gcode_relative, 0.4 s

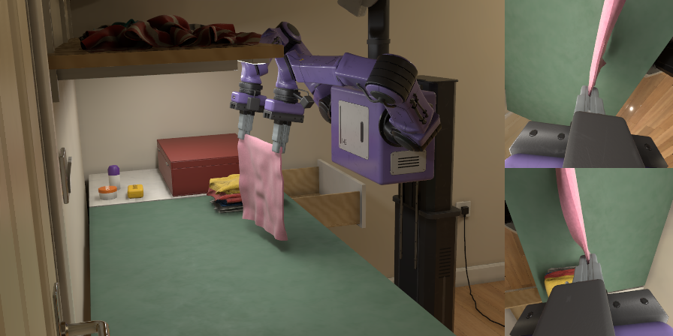R 424 -116 1073, 19 2 -98, 97 12 19, 4. L 396 119 1074, 19 2 -98, -97 -12 -19, 4. Base. Camera 920 1683 1398, -27 -94 -22, -96 28 -4

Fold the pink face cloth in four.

T1 G91 G1 X26.5 Y3.9 Z-28.0 A-0.5 B2.3 C-0.1 S0.0
T2 G91 G1 X26.3 Y3.5 Z-28.1 A-0.4 B2.3 C0.1 S0.0
